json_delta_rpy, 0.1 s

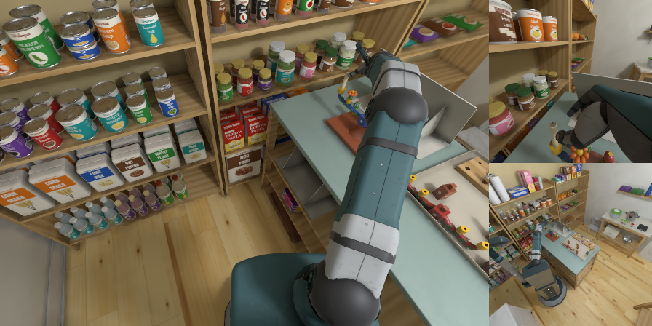R 840 -279 233, 58 29 -76, 46 -89 1, 20, tips 15 22 124, 15 71 125, 7 43 74. Base. Head 0 54. Camera 13 173 768, 58 0 -81, 0 -100 0

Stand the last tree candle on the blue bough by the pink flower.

{"arm": {"position": {"x": -21.4, "y": -15.6, "z": -0.9}, "rotation": {"roll": 0.1, "pitch": -0.5, "yaw": -2.1}, "grip": 0.20}}
